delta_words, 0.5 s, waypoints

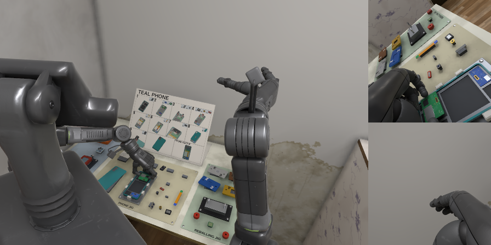R 157 223 566, -32 0 95, 94 -10 32, 96, tips 15 -12 123, 21 106 124, 4 106 125, -13 107 122, -28 104 102. L -133 790 775, 3 100 -1, -94 3 35, 23, tips 17 -21 106, 17 -72 108, 6 -44 64, -10 -42 58, -22 -41 52. Base. Camera 814, 3 54 84, 100 -5 0

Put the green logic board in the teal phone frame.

R right 1 tipaway 0t500500500i500500500r500500500 L right 1 down 7 away 1 tipaway 0 close 15t500497499i501503498m500500501r500500500l500500500 B500500500
